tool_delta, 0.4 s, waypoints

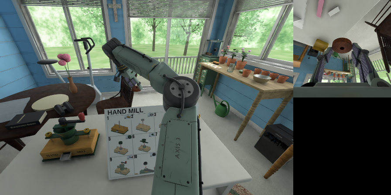R -60 278 627, 35 87 36, -72 0 69, 57. Base. Camera 551, 0 50 87, 100 0 0

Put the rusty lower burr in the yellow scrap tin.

R499499499500500500491 B548431481
